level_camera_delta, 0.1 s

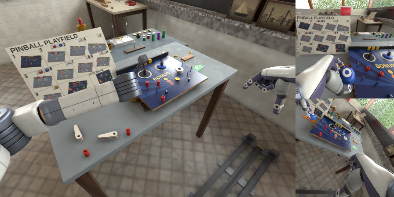R 362 325 340, 0 100 0, -32 0 95, 72, tips 15 -12 123, 15 106 123, 6 43 75, -10 40 66, -21 39 59. L -63 409 480, 36 81 47, 79 0 -62, 34, tips 14 -13 124, 15 -80 125, 6 -45 62, -10 -42 56, -22 -41 51. Base. Head -13 44. Camera 1332, 0 70 72, 100 0 0

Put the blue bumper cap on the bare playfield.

R500500500500500500499t500500501i500500500m500500500r500500500l501500500 L500500500500500500485t501485498i501515498m500500500r500500501l500500500 B500497500
